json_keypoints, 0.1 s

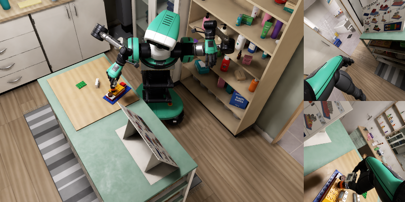R 490 -312 180, -12 -16 -98, 77 -64 1, 16, tips 15 24 124, 15 64 125, 7 45 63, -10 42 56, -22 41 52. L 420 275 276, 1 0 -100, -100 0 -1, 96, tips 15 12 123, 21 -106 124, 4 -106 125, -13 -107 122, -28 -104 102. Base. Camera 1653 -164 1412, -63 5 -78, 6 100 1
{"right": {"points": [505.1, -292.8, 297.3, 476.7, -300.8, 179.6, 504.2, -323.5, 179.9], "thumb": [14.7, 23.8, 124.1], "index": [15.2, 64.3, 125.4], "middle": [6.6, 44.7, 63.1], "ring": [-10.3, 42.1, 56.4], "little": [-21.7, 41.2, 51.5]}, "left": {"points": [419.0, 274.4, 395.9, 361.8, 274.8, 275.5, 477.8, 275.0, 276.3], "thumb": [15.1, 12.1, 123.0], "index": [21.1, -105.7, 124.2], "middle": [4.0, -106.2, 125.3], "ring": [-12.5, -106.9, 121.5], "little": [-28.1, -104.4, 102.2]}, "base": [0.0, 0.0, 0.000]}

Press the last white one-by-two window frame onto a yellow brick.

{"right": {"points": [479.4, -271.2, 292.6, 454.5, -282.7, 175.3, 469.9, -296.3, 175.2], "thumb": [16.7, 45.9, 117.7], "index": [18.8, 42.5, 117.5], "middle": [6.6, 44.7, 63.0], "ring": [-10.5, 42.3, 56.2], "little": [-21.0, 40.4, 52.3]}, "left": {"points": [419.2, 274.9, 395.7, 362.0, 275.1, 275.3, 478.0, 275.3, 276.0], "thumb": [15.1, 12.0, 123.1]}}
